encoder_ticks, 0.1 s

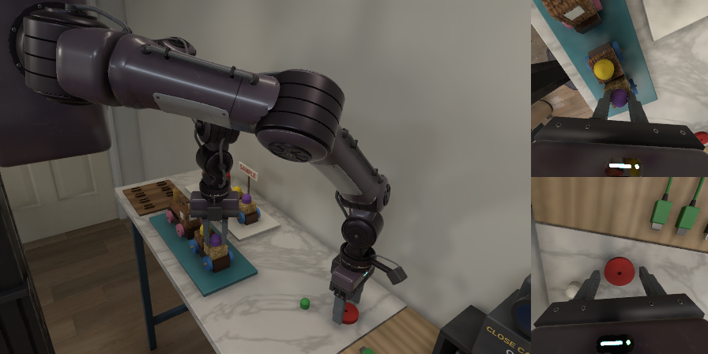R joints 80 48 -123 68 -49 8 9, 501 -399 23, 0 0 -100, -96 -26 0, 69. L joints 79 -8 -112 86 -69 -9 65, 334 -106 87, -1 0 -100, 87 -49 0, 30. Torso joints 856. Base. Camera 10 -756 604, 53 73 -43, 82 -57 4
2959,2598,648,2824,1485,2134,2155,69,2951,1953,776,3021,1266,1947,2789,30,856,0,0,2048

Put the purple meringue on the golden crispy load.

2946,2590,649,2810,1495,2136,2153,66,2950,1952,776,3020,1267,1947,2789,42,856,0,0,2048
